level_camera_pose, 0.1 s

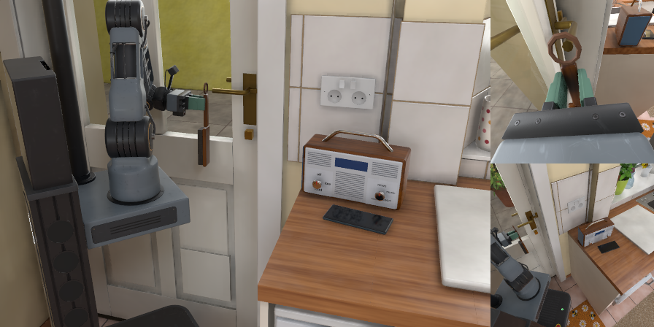R -141 474 1551, 98 7 -17, -16 -10 -98, 21. Camera 602, 0 40 91, 100 1 0
R465619638598507483484490402021

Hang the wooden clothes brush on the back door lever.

R469620637598507484484490402000
